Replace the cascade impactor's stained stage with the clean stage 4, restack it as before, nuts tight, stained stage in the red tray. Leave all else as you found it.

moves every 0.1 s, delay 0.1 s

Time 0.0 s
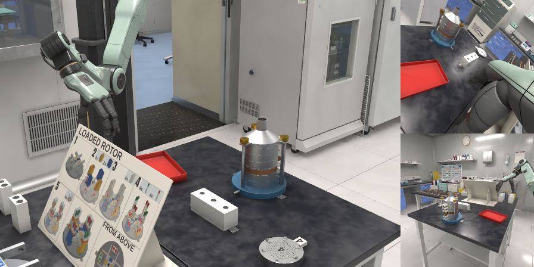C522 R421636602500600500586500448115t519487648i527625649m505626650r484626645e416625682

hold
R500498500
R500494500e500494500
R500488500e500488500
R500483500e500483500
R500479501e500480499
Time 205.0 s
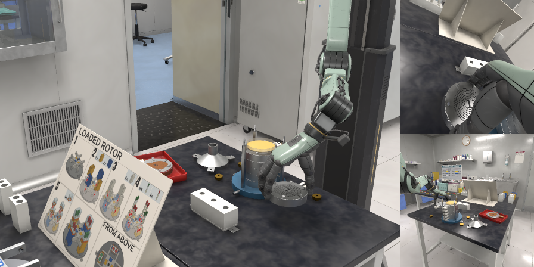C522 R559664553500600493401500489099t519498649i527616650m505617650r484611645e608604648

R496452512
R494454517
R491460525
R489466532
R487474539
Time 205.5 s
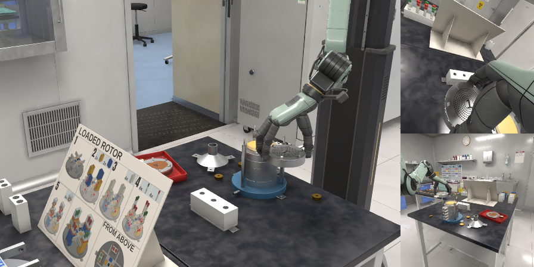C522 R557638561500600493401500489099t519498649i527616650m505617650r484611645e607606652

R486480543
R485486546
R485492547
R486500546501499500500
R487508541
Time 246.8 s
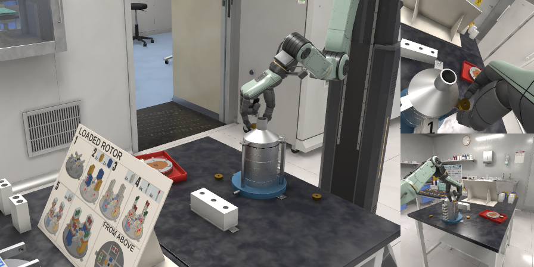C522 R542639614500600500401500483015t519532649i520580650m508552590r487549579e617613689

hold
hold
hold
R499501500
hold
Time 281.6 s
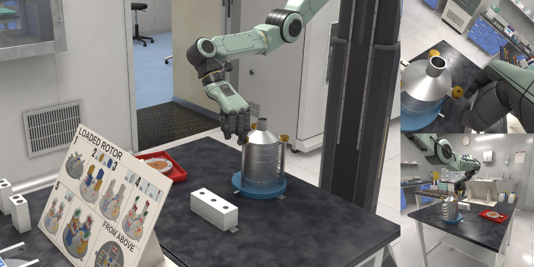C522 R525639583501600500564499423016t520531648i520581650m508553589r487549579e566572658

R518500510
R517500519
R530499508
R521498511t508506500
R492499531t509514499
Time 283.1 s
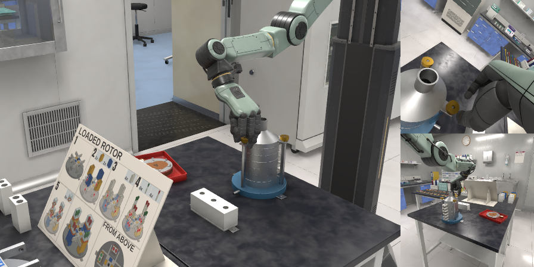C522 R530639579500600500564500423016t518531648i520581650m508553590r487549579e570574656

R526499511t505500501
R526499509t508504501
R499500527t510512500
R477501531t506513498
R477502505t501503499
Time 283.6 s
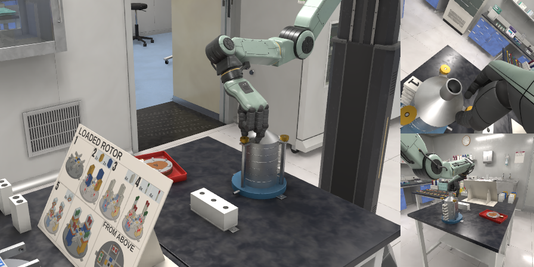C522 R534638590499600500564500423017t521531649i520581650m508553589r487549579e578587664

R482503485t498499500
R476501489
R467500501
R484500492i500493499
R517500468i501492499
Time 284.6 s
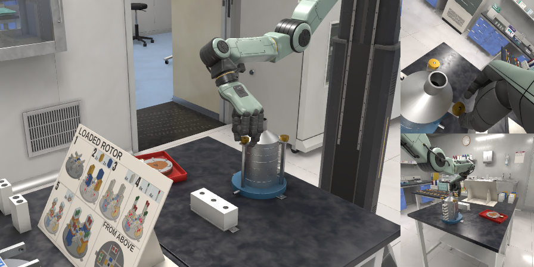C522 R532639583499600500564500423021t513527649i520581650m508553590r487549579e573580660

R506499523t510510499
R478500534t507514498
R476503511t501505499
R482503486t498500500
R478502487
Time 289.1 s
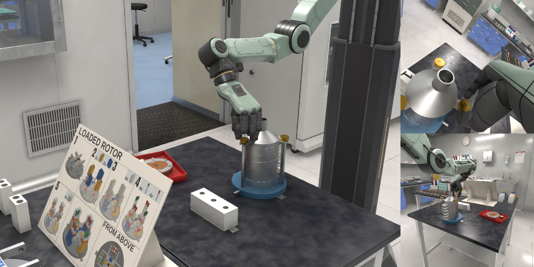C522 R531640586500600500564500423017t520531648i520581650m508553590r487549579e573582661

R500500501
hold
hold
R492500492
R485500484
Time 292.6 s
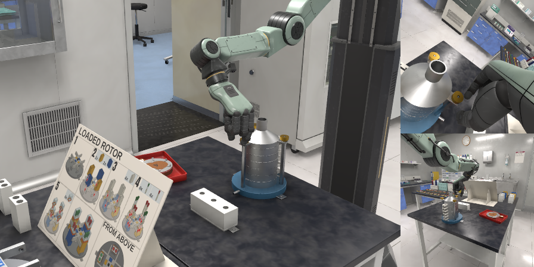C522 R527639583500600500564500423016t519531648i521580649m508553590r487549579e568574658

R511501508i500501500
hold
hold
hold
R501500500
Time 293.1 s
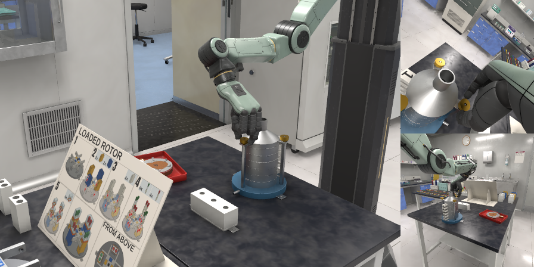C522 R531640586500600500564500423016t519531648i521581650m508553590r487549579e574582662

Rt500498500i499502500
R501494502500504500500t500495500i499506500
R500486503500509500500t500492500i499509500
R501481508500513500500t500490500i499510500
R504479514500516500500t500489500i500510500
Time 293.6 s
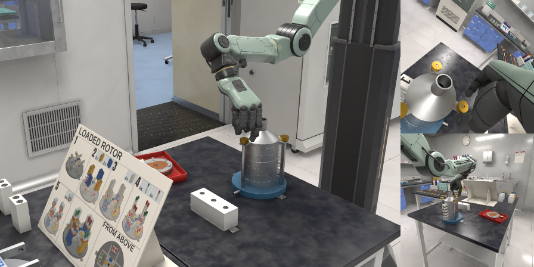C522 R531635587500600500556500417027t519525649i520588650m508553590r487549579e575585663

R506479518500517500500t500489500i500510500
R507481524500517499500t500489500i500511500
R508482530500516499500t500491500i500509500
R509483534500516499500t500494500
R510484539501516500500
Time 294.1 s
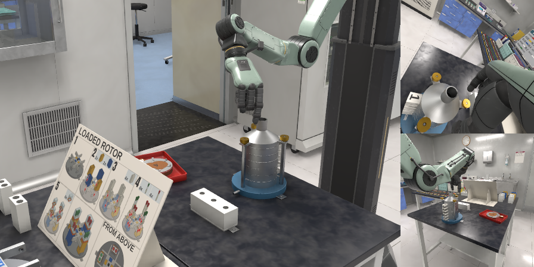C522 R535624600500600499528499404051t519508649i520604650m508553590r487549579e585597675

R512485545501516500500
R513486551501516499500
R515487556501517499500
R514489556501520499500
R512494547501522499500
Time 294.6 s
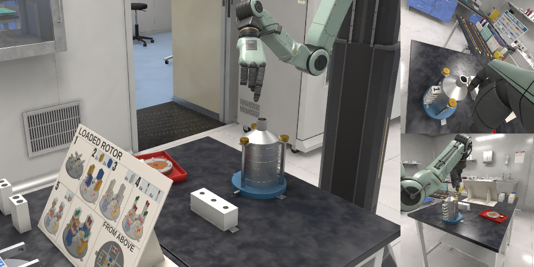C522 R542616627499600499495499400053t519507649i520605650m508553590r487549579e598608691

R510499534501521499500
R506503518501516499500
R501504507501511499500
hold
R499501500501501500500
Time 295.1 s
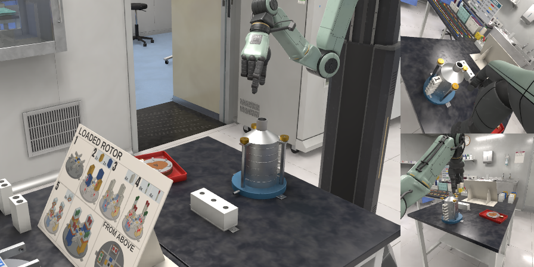C522 R545616640500600499465499406053t519507649i520605650m508553590r487549579e610613700

hold
R501500500
hold
hold
hold
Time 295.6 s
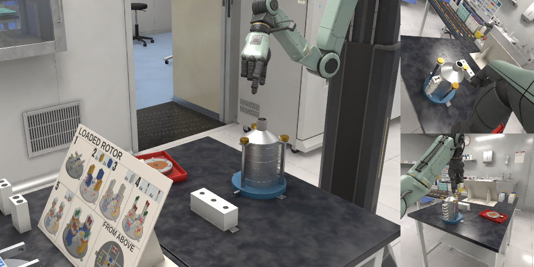C522 R545616640500600500465500406053t519507649i520605650m508553590r487549579e610614700

hold
hold
hold
hold
hold
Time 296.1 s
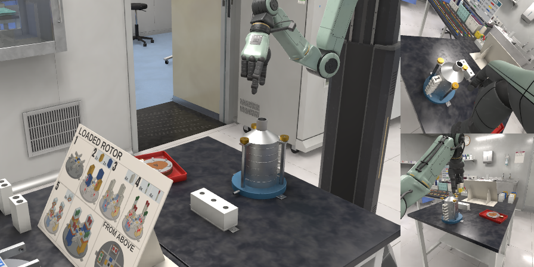C522 R545616640500600500465500406053t519507649i520605650m508553590r487549579e610614700

hold
hold
hold
hold
hold
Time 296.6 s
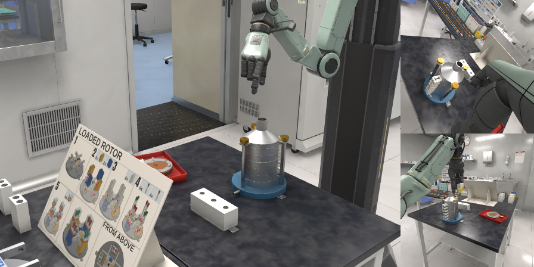C522 R545616640500600500465500406053t519507649i520605650m508553590r487549579e610614700

done
